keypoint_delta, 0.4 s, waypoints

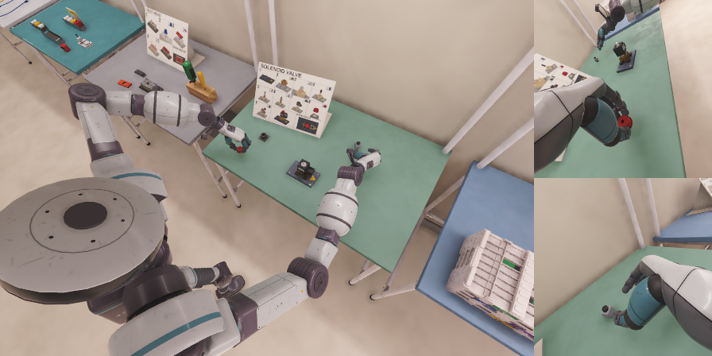R 374 1069 715, -1 58 81, 100 0 1, 28, tips 21 25 153, 22 91 155, 9 54 93. L -245 1078 780, 0 100 0, -99 0 11, 23, tips 21 -38 153, 33 -81 154, 9 -82 155. Base. Camera 1996, -8 87 48, 100 9 0

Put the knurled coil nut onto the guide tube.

R501501500494500500503500500t500500500i499500500m500500500 L590461460519500488486499514t501488497i499505498m500507498 B500500500
